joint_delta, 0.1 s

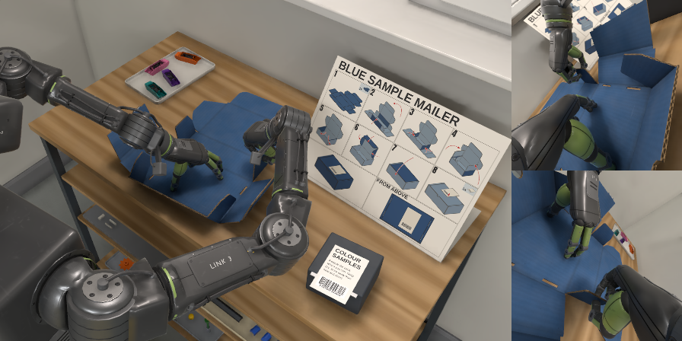R joints 74 27 -67 60 94 -65 -60, 630 -127 41, 20 -4 -98, 17 99 -1, 0, tips 17 35 106, 20 50 107, 6 47 67, -9 41 57, -21 41 52. L joints 95 23 -111 101 55 -46 60, 501 -17 15, 4 -1 -100, -80 60 -3, 96, tips 15 11 123, 23 -106 124, 6 -104 126, -10 -40 66, -21 -39 59. Torso joints 329. Base. Camera -162 -612 999, 57 37 -73, 54 -84 0

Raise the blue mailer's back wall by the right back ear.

R500500499499499500501500t502518489i503485489m500500498r499501499l500501499 L496495493490518503486500t500497501i500500500m501501501r500500500l500500499
